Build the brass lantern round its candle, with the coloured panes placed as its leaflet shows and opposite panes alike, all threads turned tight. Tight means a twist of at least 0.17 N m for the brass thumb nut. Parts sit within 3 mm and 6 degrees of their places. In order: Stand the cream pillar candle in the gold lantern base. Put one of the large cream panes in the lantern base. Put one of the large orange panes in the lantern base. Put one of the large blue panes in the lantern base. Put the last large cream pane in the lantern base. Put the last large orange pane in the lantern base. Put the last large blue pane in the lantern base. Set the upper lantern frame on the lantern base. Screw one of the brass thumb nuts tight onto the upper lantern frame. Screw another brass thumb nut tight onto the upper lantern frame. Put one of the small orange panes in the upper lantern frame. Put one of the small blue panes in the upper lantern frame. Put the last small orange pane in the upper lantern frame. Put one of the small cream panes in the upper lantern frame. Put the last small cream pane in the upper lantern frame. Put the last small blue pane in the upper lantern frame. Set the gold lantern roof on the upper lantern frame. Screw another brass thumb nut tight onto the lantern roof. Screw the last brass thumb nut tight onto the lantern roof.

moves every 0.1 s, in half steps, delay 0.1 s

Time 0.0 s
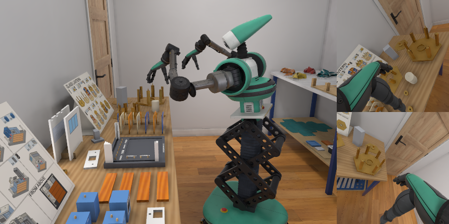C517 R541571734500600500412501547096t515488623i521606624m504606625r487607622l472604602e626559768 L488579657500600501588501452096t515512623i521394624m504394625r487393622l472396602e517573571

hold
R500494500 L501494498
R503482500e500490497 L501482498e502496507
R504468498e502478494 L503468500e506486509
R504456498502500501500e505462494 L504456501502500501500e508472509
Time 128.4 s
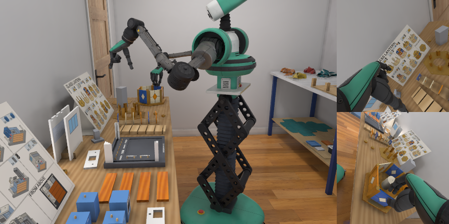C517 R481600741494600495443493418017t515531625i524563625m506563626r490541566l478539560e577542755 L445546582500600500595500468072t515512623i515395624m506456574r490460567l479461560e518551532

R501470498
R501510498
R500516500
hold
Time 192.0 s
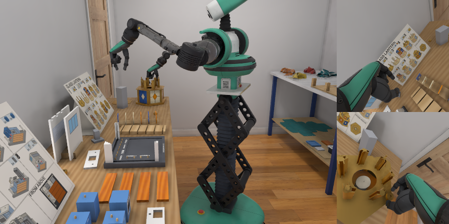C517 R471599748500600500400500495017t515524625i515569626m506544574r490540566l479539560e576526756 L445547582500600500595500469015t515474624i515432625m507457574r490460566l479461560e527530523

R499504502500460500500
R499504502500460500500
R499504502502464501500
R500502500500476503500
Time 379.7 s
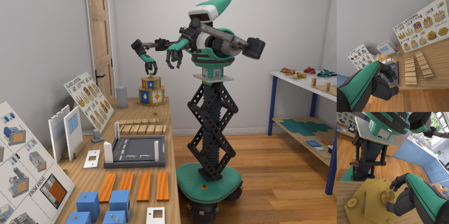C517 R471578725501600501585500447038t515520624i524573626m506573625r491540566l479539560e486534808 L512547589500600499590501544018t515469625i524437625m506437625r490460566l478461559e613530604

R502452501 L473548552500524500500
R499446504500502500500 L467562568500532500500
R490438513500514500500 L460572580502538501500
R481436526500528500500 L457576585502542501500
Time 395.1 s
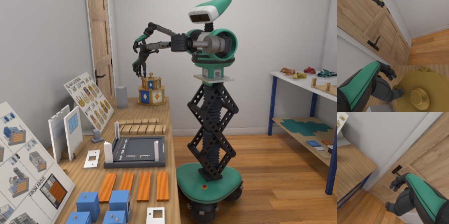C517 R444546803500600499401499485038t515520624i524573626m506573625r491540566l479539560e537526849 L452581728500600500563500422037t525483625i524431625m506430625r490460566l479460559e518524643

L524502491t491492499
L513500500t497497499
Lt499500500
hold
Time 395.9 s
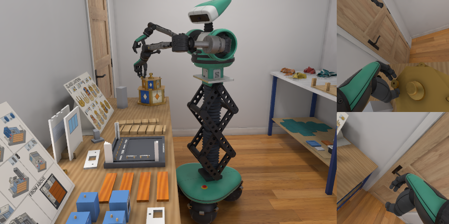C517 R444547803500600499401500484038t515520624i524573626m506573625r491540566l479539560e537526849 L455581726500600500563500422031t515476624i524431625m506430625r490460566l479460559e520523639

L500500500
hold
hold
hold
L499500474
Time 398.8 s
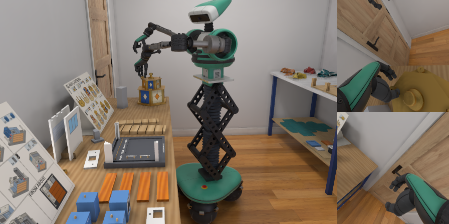C517 R444547803500600499401500485038t515520624i524573626m506573625r491540566l479539560e537526849 L454581730500600500563500422032t518478625i523432625m506430625r490460566l479460559e518524643

L518500436t492494499
L552502481t496496499
L556500529t499499500e506484492
L526502559i500511499e483488532
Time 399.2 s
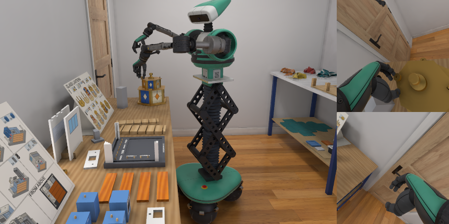C517 R443547802500600500401500484038t515520624i524573626m506573625r491540566l479539560e537526849 L455581721499600501564501423036t515476624i523421626m506431625r490460566l479460559e522524635

L487502560i500510499e472502554
L452498517i500502500m501504499e479510542
L447500471i500499500m500501500
L479500442
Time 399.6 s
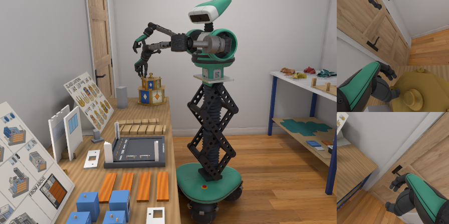C517 R444547803500600499401500485038t515520624i524573626m506573625r491540566l479539560e537526849 L454581730500600500563500422031t518478625i524432625m506430625r490460566l479460559e518524643

L518500436t492494499m500499500
L550500480t496496499
L556500529t499499500
L526500559i500511499e482488534
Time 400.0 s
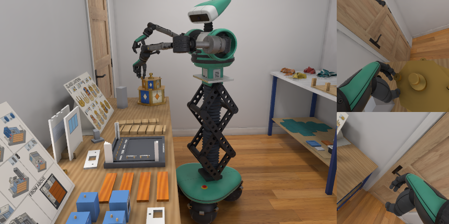C517 R443547802500600500401500484038t515520624i524573626m506573625r491540566l479539560e537526849 L455581721499600501564501423036t515476624i524421626m506430625r490460566l479460559e522524635

L486500562i499510499m501505499
L451498519i500502500m500504499
L447502471i500499500m500501500
L480502440
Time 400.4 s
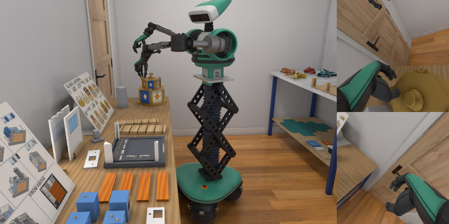C517 R444547803500600499401500485038t515520624i524573626m506573625r491540566l479539560e537526849 L454581730500600500563500422032t518478625i523432625m506430625r490460566l479460559e518524643

L518502436t492494499
L550500480t496496499e523482460
L555500526
L526502559t499500500i500510499
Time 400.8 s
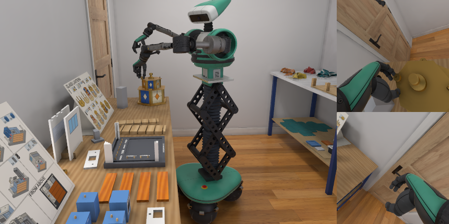C517 R443547802500600500401500484038t515520624i524573626m506573625r491540566l479539560e537526849 L455581721499600501563501423036t516476624i523421626m506430625r490460566l479460559e522524635

L492502561i500510499
L478498516i500503500m500504499
L484500471i500499500m500501500
L492500464i500498500
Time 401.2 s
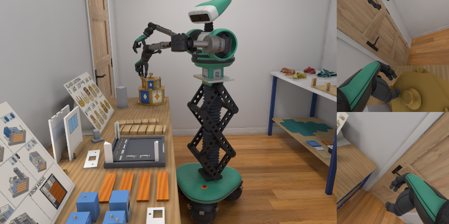C517 R444547803500600499401500485038t515520624i524573626m506573625r491540566l479539560e537526849 L456581730500600500563500422030t515476624i524432625m506430626r490460566l479460559e519524642

hold
hold
hold
hold
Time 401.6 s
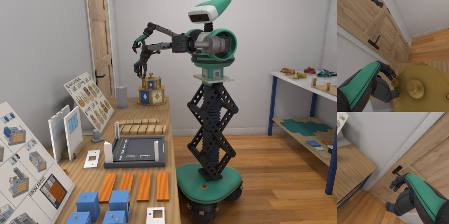C517 R444547802500600500401500484038t515520624i524573626m506573625r491540566l479539560e537526849 L455582725500600500563500422031t515476624i524430625m506430626r490460566l479460559e520524639

hold
L500500500
hold
hold
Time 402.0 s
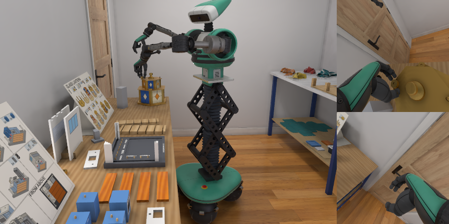C517 R444547803500600499401500484038t515520624i524573626m506573625r491540566l479539560e537526849 L455582726500600500563500422031t515476624i524430625m506430626r490460566l479460559e520524639

hold
L500498477
L500498460
L524500485e512488481
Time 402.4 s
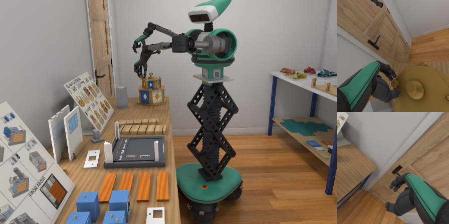C517 R444547803500600499401500484038t515520624i524573626m506573625r491540566l479539560e537526849 L455581724499600500563500422031t515476624i524430625m506430626r490460566l479460559e521524638

L542502524i499506499
L519502552i499510499
L483502557m501507498
L451498519i500501500
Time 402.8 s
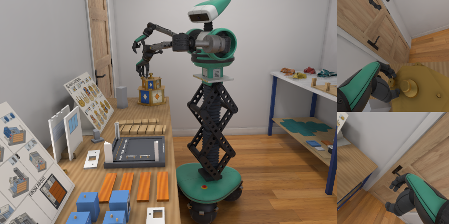C517 R443547802500600499401500484038t515520624i524573626m506573625r491540566l479539560e537525849 L458582727499600500563500423032t515476624i524430625m506427626r490460566l479460559e521523638

L448500473i500499500
L480500443i500498500
L518500436t492494499e527494443
L548502479t495495499e523482460
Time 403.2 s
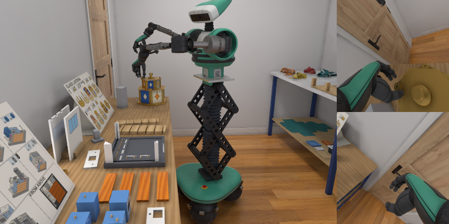C517 R444547803500600499401500485038t515520624i524573626m506573625r491540566l479539560e537525849 L452581725500600500563500423034t519480625i524431625m506431625r490460566l479460559e520525641

Re500502500 L555502526t499499500m500499500
L525498556i500510499
L492504561i500509499m501505499
L475494516i500502500
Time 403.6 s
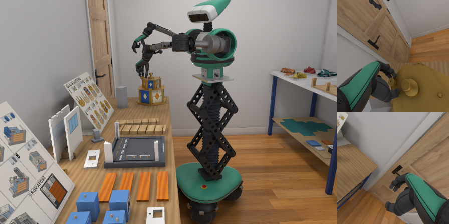C517 R443547802500600500401500484038t515520624i524573626m506573625r491540566l479539560e537526849 L458582727500600500563500423033t515476624i524429625m506427626r490460566l479460559e521524638

L484498471i500499500e507496488
L492492464
L498482483
L501476498
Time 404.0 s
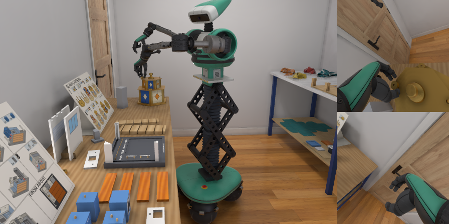C517 R444547803500600499401500484038t515520624i524573626m506573625r491540566l479539560e537526849 L455581726499600500563500422031t515476625i524431625m506430625r490460566l479460559e520523640

L502472504
L502482504
hold
hold
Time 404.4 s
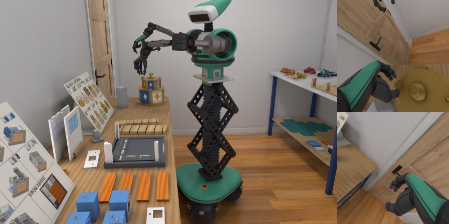C517 R444547803500600499401500484038t515520624i524573626m506573625r491540566l479539560e537526849 L455576726499600500563500422031t515476625i524430625m506430625r490460566l479460559e521522639

hold
hold
hold
Lt500504501i499494502m500504498
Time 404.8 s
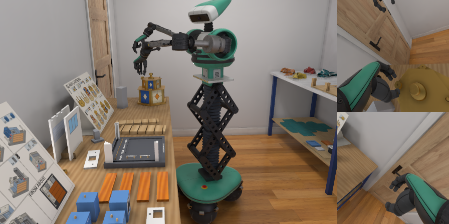C517 R444547803500600499401500484038t515520624i524573626m506573625r491540566l479539560e537526849 L455576726500600500563500422031t515476625i524430625m506430625r490460566l479460559e520522639

Lt499515502i497483503m499517486
Lt500527500i497472500m499523470
Lt500530498i495472497m500519460
Lt501522497i494481496m501509466
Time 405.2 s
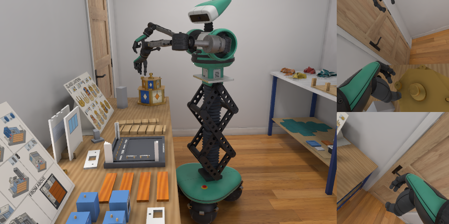C517 R444547803500600499401500484038t515520624i524573626m506573625r491540566l479539560e537526849 L455576726500600500563500422045t514490626i522413628m505447610r490460566l479460559e520522639

Lm501503483
Lt500504499m500502493
Lm500500496
Lt500494501i499502501
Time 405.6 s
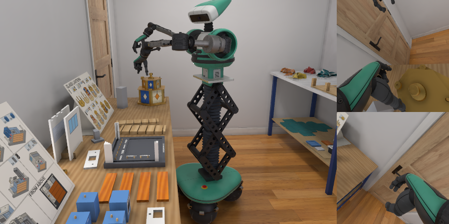C517 R444547803500600499401500484038t515520624i524573626m506573625r491540566l479539560e537526849 L455576726500600500563500422071t515512623i516395624m506457578r490460566l479460559e520522639

L500502500t500489501i499508501
L500504500t500488501i500511501
L500504500t500488500i500512501
L500504500t500488500i500513500
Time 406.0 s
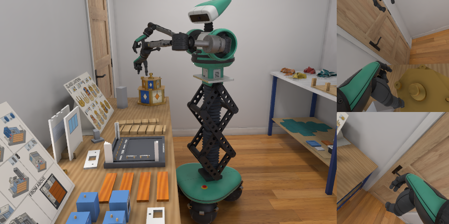C517 R444547803500600499401500484038t515520624i524573626m506573625r491540566l479539560e537526849 L455577726500600500563500422058t515502624i515403625m506456575r490460566l479460559e520522639

L501504498t500488500i500513500
L501504498t500486500i500511500
L500504500t500488500i500512500
L500504500t500490500i500512500
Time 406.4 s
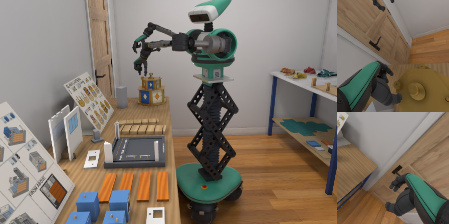C517 R444547803500600499401500484038t515520624i524573626m506573625r491540566l479539560e537526849 L455578726500600500563500422035t515487624i515418625m506456575r490460566l479460559e520522639

L500504500t500502500i500501500
L500504500t500493499i501509499m500500498r500500499
L500504500t499500500i500503500m500501500r500500501
L500504500t500496500i500504500m500501500
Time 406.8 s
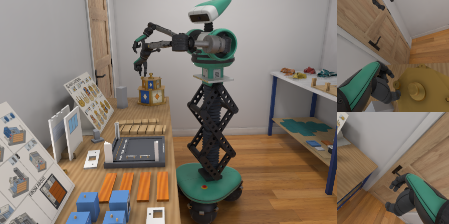C517 R444547803500600499401500484038t515520624i524573626m506573625r491540566l479539560e537526849 L455579726500600500563500422025t515481624i515427625m506456574r490460566l479460559e520523639

L500504500t500496499i500504499m500500501r500500501
L501504498500498500500t501484496i501515496m500500498r500500497l500500498
L501504498500486500500t500498500i500502500m500499500r499500500l500501501
L498504499500472500500t501494499i501506499m500500499r500500498l500500499
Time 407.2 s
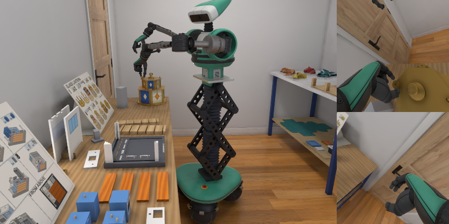C517 R444547803500600499401500484038t515520624i524573626m506573625r491540566l479539560e537526849 L455580726500600500563500423012t515473623i516435624m506457574r490460566l479460559e520523639

L498504499500466500500t500507502i499490502m500500501r500500501l500500501
L500506497500466500500t500505501i499490502m500500501r500500501l500500501e498476506
L500506497499466502500i498489502
L498506499499466502500i499497501
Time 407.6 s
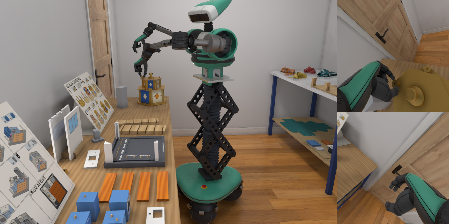C517 R444547803500600499401500485038t515520624i524573626m506573625r491540566l479539560e537526849 L455581726500600500579500439014t515473624i516432625m506457574r490460565l479461559e520519640

L500502500500466500500i500502500
L501502498500468500500
L501502498500480500500
hold
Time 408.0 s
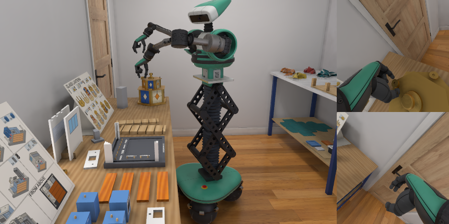C517 R444547803500600499401500484038t515520624i524573626m506573625r491540566l479539560e537526849 L454582725500600500592501461018t515475624i515429626m506457574r490460566l479461560e520517642

hold
hold
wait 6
L500500503
L502500504498502499500
